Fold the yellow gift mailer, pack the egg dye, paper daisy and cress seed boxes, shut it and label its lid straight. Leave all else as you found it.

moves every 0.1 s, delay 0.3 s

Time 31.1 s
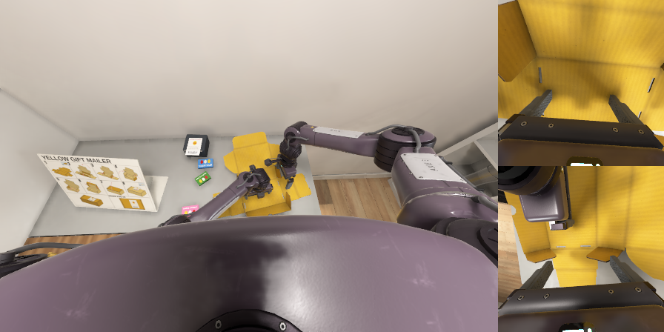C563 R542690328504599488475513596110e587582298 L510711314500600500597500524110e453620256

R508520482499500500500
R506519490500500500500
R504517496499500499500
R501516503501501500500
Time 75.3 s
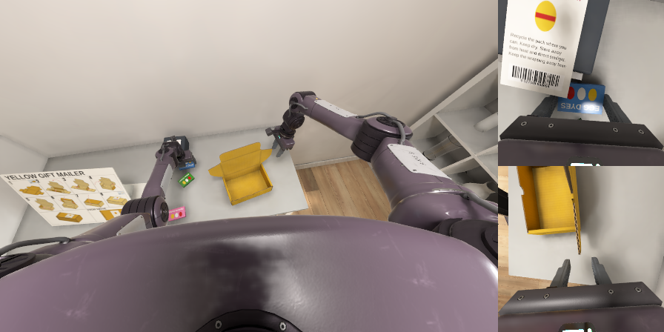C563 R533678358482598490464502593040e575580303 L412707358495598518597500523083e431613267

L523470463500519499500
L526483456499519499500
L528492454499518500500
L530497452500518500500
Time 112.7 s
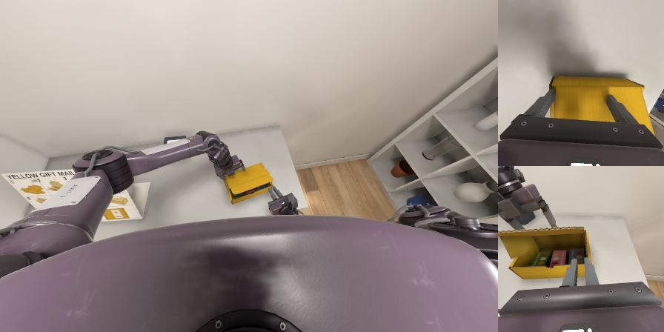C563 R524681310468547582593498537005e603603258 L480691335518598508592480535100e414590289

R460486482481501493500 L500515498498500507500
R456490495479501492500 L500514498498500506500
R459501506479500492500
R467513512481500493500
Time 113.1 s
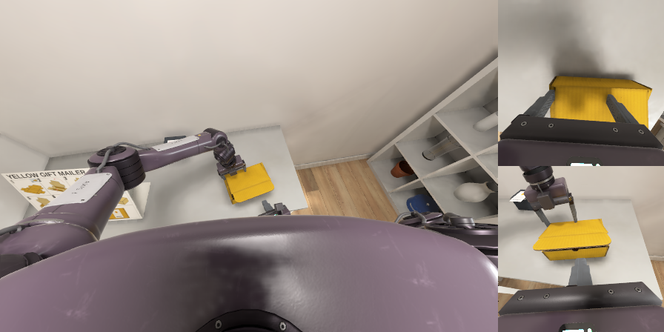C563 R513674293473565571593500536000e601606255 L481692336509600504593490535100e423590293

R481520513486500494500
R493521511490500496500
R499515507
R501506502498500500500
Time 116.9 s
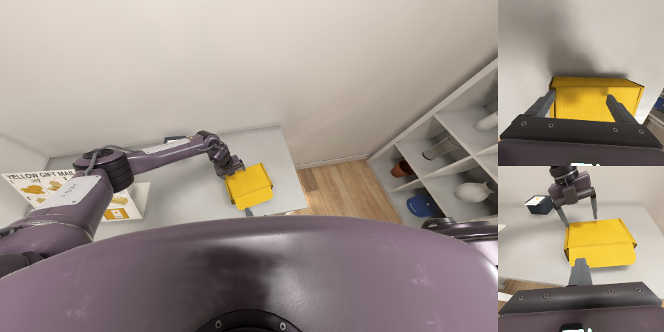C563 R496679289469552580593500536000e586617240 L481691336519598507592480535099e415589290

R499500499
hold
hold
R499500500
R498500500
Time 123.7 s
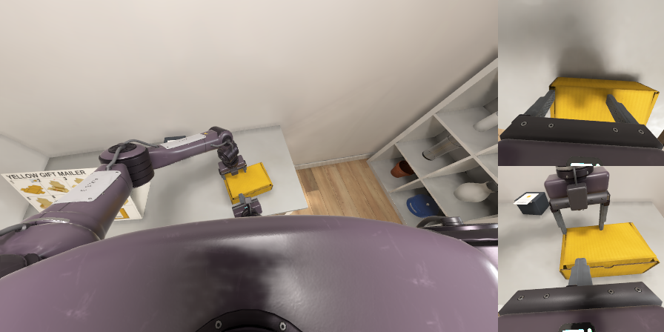C563 R489686307472557577594500535000e579620247 L481693336504600502594496534099e427589294

R499517501
R500514499
R501512499
hold
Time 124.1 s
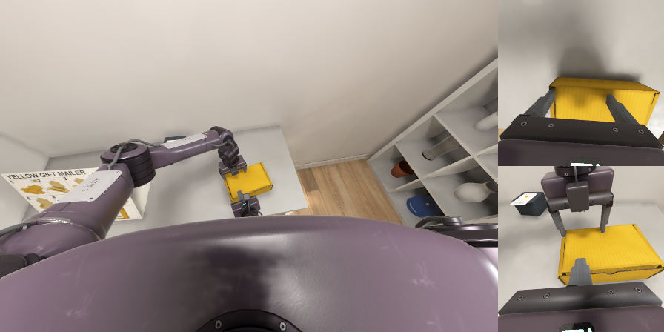C563 R488690310472557577594500535000e577620249 L481694336503600501594497535100e428589294

hold
hold
hold
R500494500 L498495497
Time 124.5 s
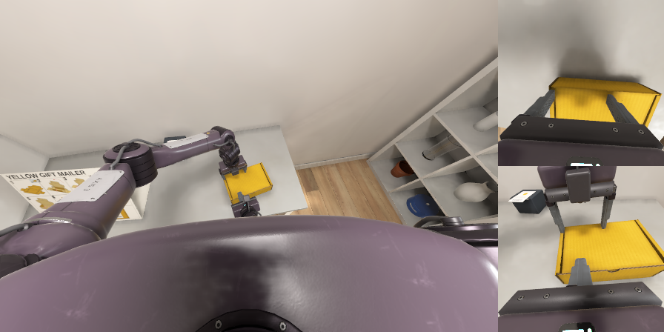C563 R487693310471557577594500535000e574621248 L481694336501600501594498535100e429589294

R502485501499498498500 L496483497502502498460
R506478508498492495500e525488516 L482475501505509502460
R513479513496486491500 L467474502507518509460
R519488519494481487500 L455483504509524514500e476478503
R522497521493477485500 L450493506510527516460e478480501
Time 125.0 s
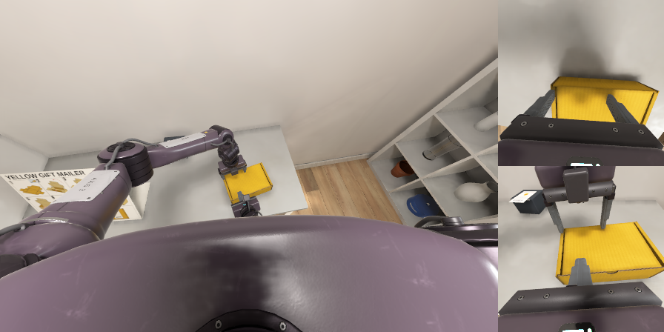C563 R488690310471558576593499536000e577620247 L480691334502600502594498534100e425588293

R524501523493476484500 L448498507510529517460e477483498
R524501523493476484500 L448499507510529518464e476483496
R524501522493477484500 L448498506511529518500e476482494
R525501522492477484500 L448497506511529517500e474479492
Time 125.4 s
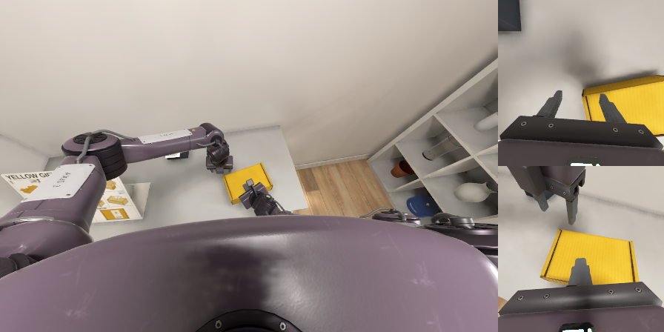C563 R495685318464569562579487560000e593611258 L462683337487598517599513501064e413580293

R526502522492476484500 L449497506511529517500e473481488
R527501522492476484500 L451497507511529517500e471484483
R526500522492477484500 L452497507510529517500e474487482
R526501522493477484500 L452497507510529517500e480487486
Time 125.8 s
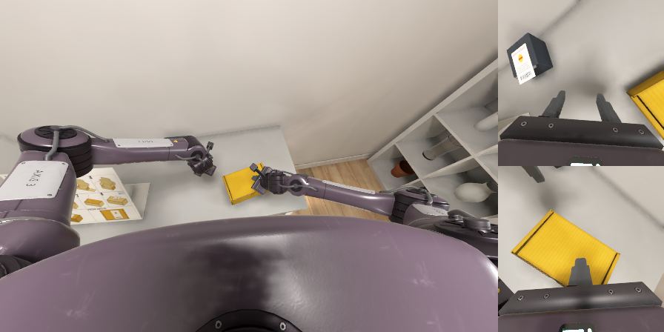C563 R506685327464584541549479585000e599601268 L440683340475588541584541464060e402571290

R525500521493478485500 L456497506510527516500e483495485
R524500519493480486500 L460497506510526514500e481508477
R523500518494480487500 L463504511509524513500e486520477
R524500519494479486500 L465514518509522513500e498529485
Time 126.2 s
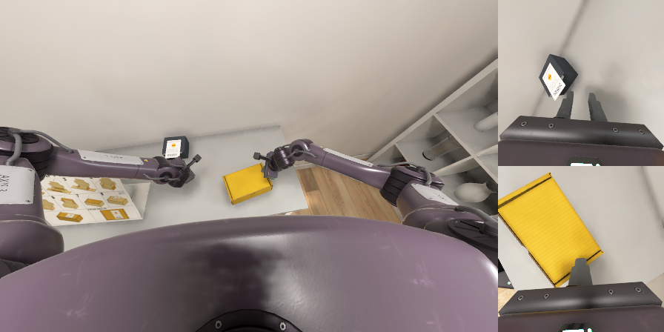C563 R518686338475595520511482598000e595596281 L418682343477574564549565442028e391564283

R522499518494482487500 L476519521507516509500e508532494
R517498514496487491500 L490520519503508504500e512529498
R511499507498493495500 L499514513501502501500e510520500
R506500501499497498500
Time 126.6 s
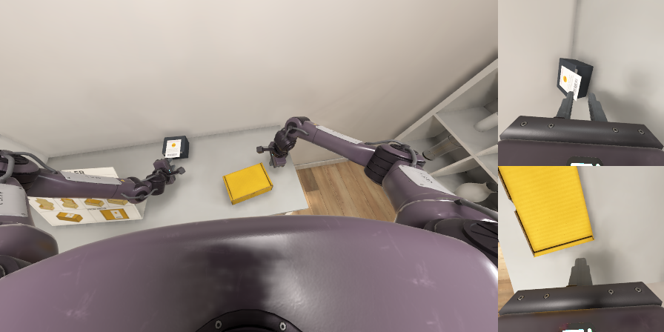C563 R529686347491599505477493597000e585590294 L401684349488560579513580441028e385571275

hold
hold
hold
hold
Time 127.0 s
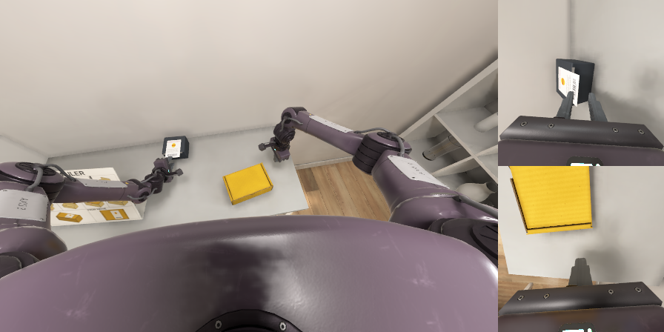C563 R534685350500600500464500593000e579587298 L398691354492558581506582443028e389579273

L501500500
R502500499
hold
L501499499
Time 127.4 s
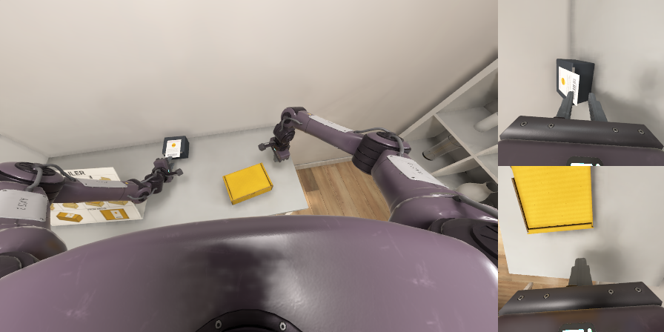C563 R533685351500600500464500593000e578587298 L398690354491558581506582443028e388579274

hold
hold
L500502506e504507500
L499504512e506512498
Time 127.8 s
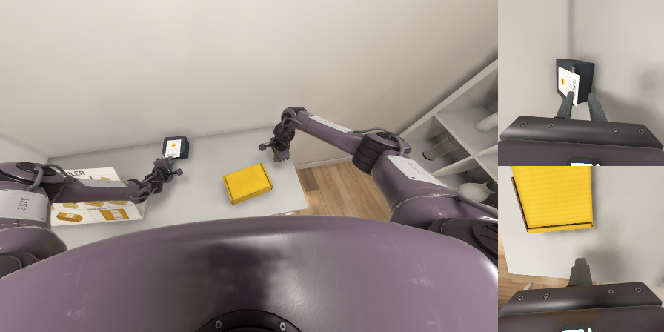C563 R534686351500600500464500593000e578587298 L398691354491558581506582443028e388579274

L498503515e507513499
L498501516e507511500
L499499514e506509500
L499498510500500500472e505507501
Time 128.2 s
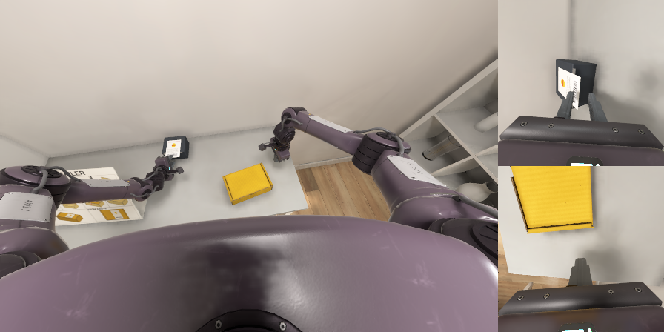C563 R534686351500600500464500593000e578587298 L398692358492558581506582443028e390581273

L500496505e502504500
L501495502e500502499
L501494500e498500498
L501492501e497500497
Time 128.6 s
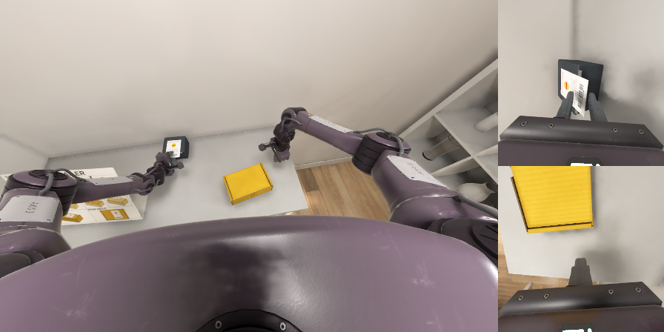C563 R534686351500600500464500593000e578587298 L397693364492558581506582443028e391585272

Le499500499
L500499498
L500496498500500500500
L500491498
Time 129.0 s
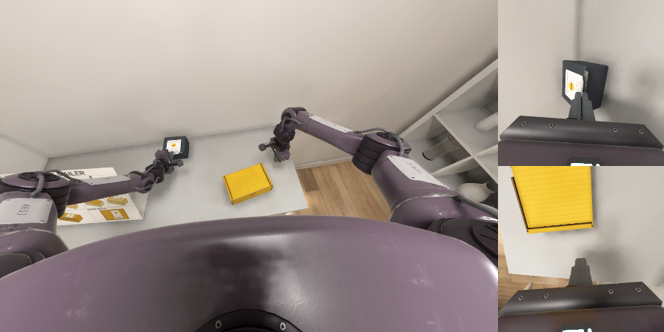C563 R534686351500600500464500593000e578587298 L397689365492557581506582443000e389584271

L500484499
L500478499
L501472500
L501469499
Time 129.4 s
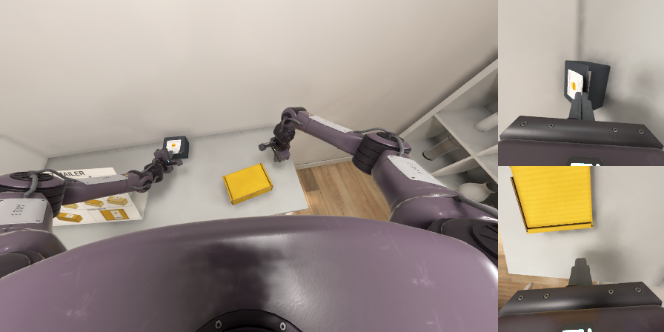C563 R534686350500600500464500593000e579587298 L397687365492558581506582443000e388582270

L502467498e487478493
L502468497
L501480497
L501493498
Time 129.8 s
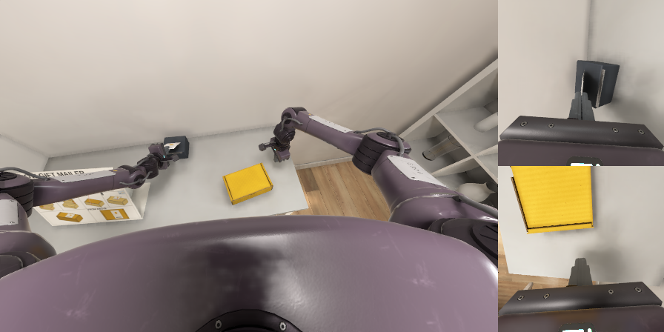C563 R534686351500600500464500593000e579587298 L397675365492557581506582443000e382575267

hold
hold
L512499495500499500500
L524499490500498500500
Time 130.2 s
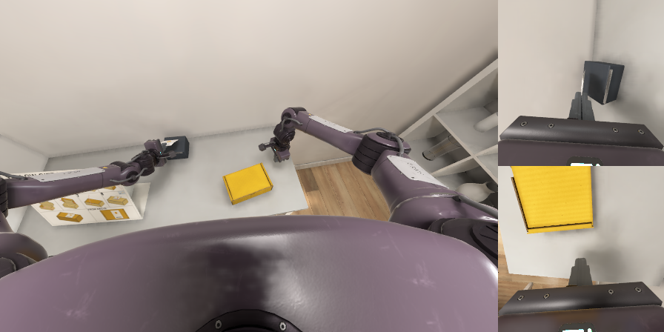C563 R534686351500600500464500593000e578587298 L397669364492558581506582443000e378569264

L535499486500498500500
L542499485501497500500
L545499485501497500500e510508513
L545499484500497501500
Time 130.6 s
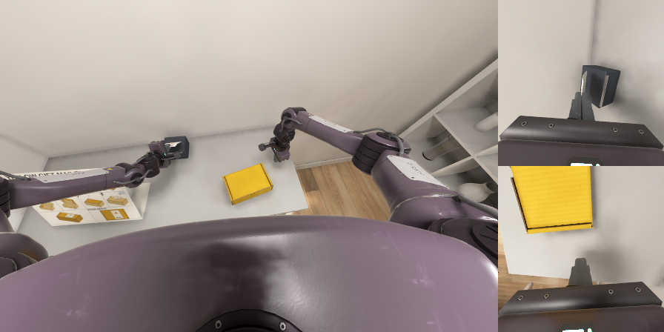C563 R534686351500600500464500593000e579587298 L404669361490558581507582443000e379570264

L544499485500497501500
L544500483500497500500
L544499483500497500500
L544499484500497500500e521513519
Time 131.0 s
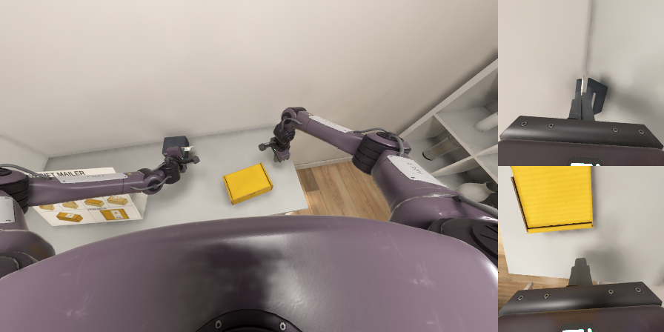C563 R534686351500600500464500593000e578587298 L423669355486557581509582443000e382573268

L544499484500497500500
L544499484501497500500
L543500484500497500500
L543500484500497500500
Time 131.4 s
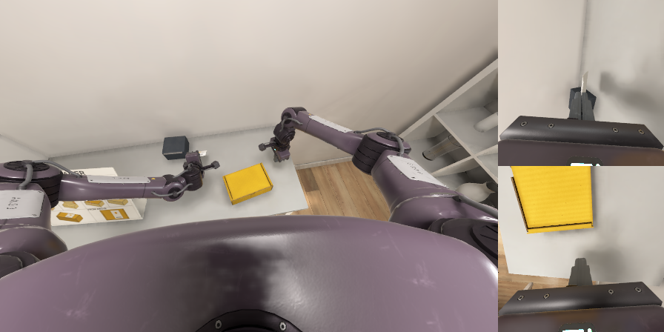C563 R534686351500600500464500593000e578587298 L442669348483558580512582444000e389579274

L544500483500497500500
L544500483500497500500
L543499484500496500500
L543499484500497500500
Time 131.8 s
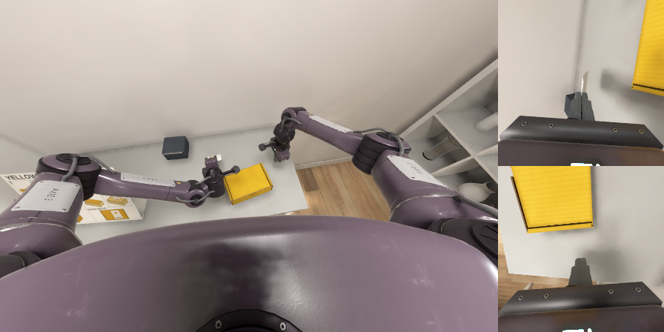C563 R534686351500600500464500593000e578587298 L460669341479557579515582444000e401585282

L543500483500497500500
L543500483501497500500
L543499483500497500500
L541499485500497500500
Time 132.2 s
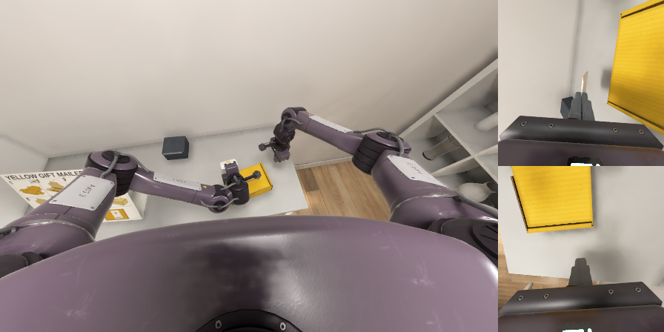C563 R533686351500600500464500593000e578587298 L479669334475557578517582445000e417591288

L533500487500497500500
L524499490
L512499494
hold
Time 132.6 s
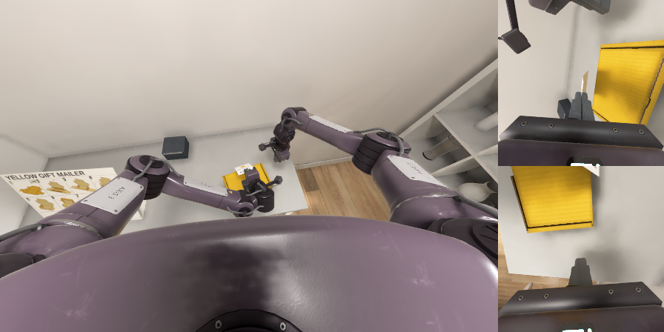C563 R533686351500600500464500593000e578587298 L498669328471557577520582447000e434597288

hold
hold
hold
hold
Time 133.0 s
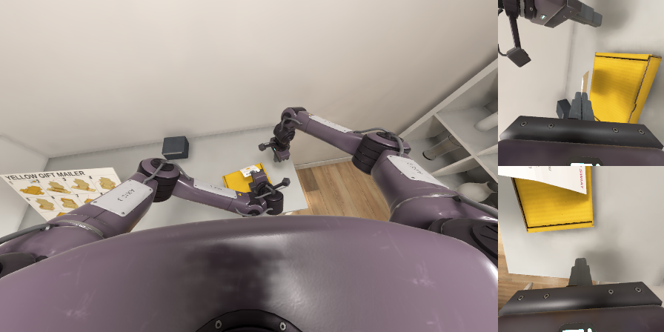C563 R533686351500600500464500593000e577587298 L502669326470557577520582447000e440599287

L499499498
hold
L498499499
hold
hold
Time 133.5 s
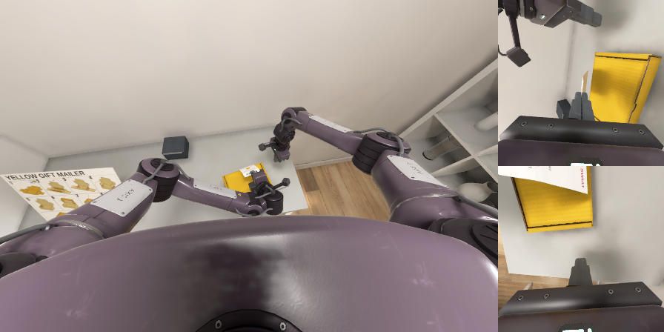C563 R533686351499600500464500593000e578587298 L502669326471557577520582447000e440599287

L499505498
L499511498500499500500
L500514497
L500513497
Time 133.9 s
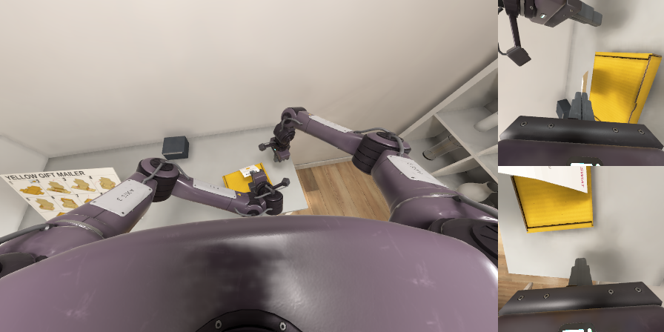C563 R533686351500600500464500593000e578587298 L502669326471557577520582447000e440598287

L500514495
L501515494
L502515493
L501515493
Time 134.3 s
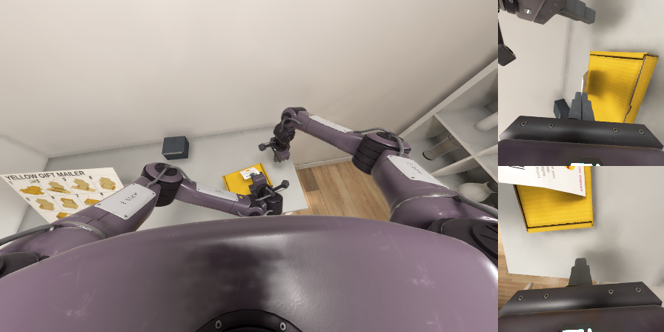C563 R533686351500600500464500593000e578587298 L502675325470557576521582447000e442601285

L501516493
L502516492
L502515493
L500513495
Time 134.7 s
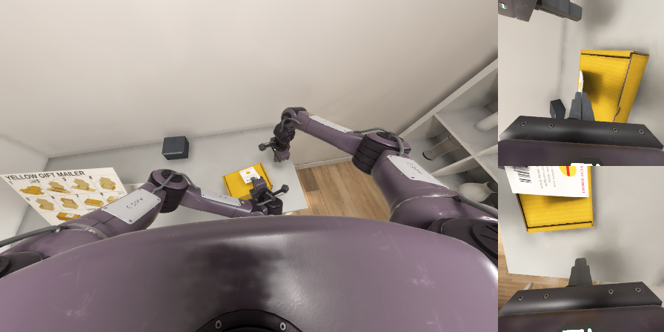C563 R533686351500600500464500593000e578587298 L503682323470557576521582447000e445604281

L500511497
L499508499
L499504499
hold
